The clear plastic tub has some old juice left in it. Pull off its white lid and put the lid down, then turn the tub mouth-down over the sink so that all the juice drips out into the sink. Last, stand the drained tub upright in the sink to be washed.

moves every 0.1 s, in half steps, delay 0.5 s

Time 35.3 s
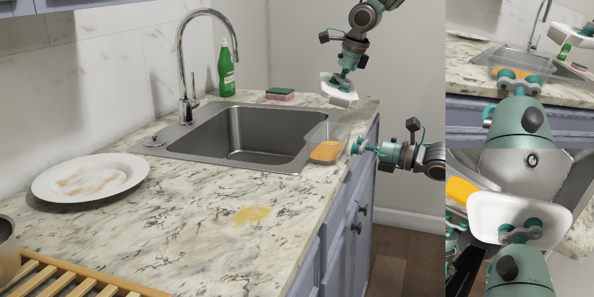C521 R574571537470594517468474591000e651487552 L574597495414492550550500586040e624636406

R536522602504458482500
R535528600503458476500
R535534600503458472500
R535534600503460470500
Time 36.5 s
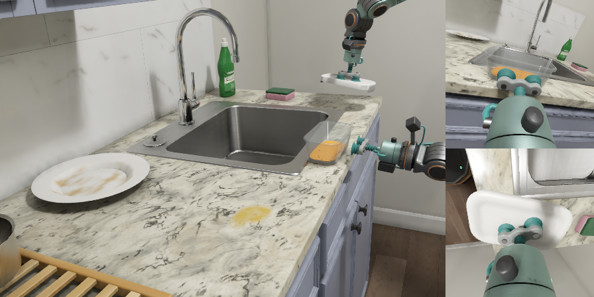C521 R598584603489599500403489521000e667497576 L574597495414492550550500587040e624636407

R499518498
R500512500
R500508500
hold
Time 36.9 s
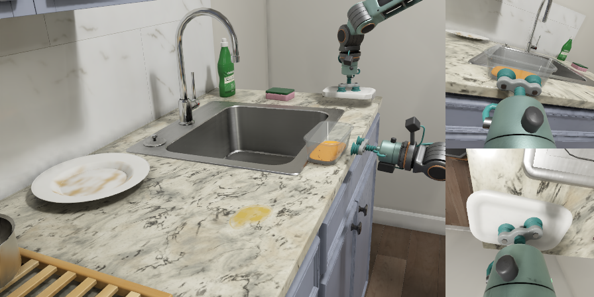C521 R601597613500600500400500507000e658505577 L574597495414492550550500587040e624636407

hold
hold
R500502500499500498530 L489508506503500503460
L481512513504502507500
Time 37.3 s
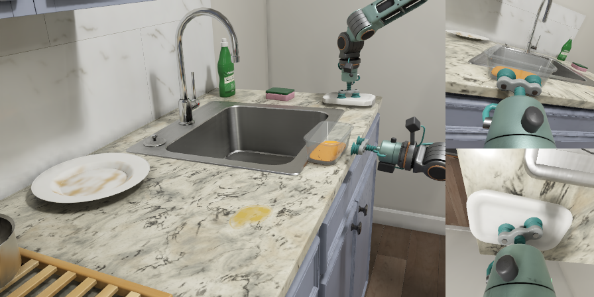C521 R601601613500600501400500507000e657507578 L574597495414492550550500587040e624636407

L479510513
L482504510501500502500
L486498509
L491498505
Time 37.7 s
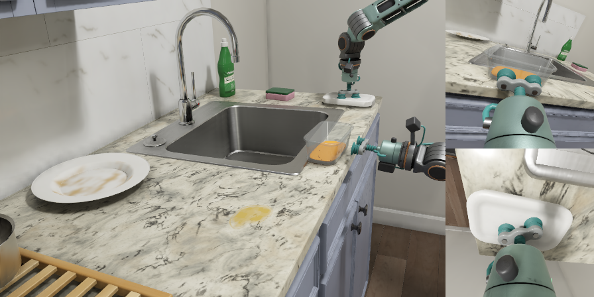C521 R601601613499600501400499507000e657507578 L574597495414492550550500587040e624636407

L494500502
hold
hold
hold
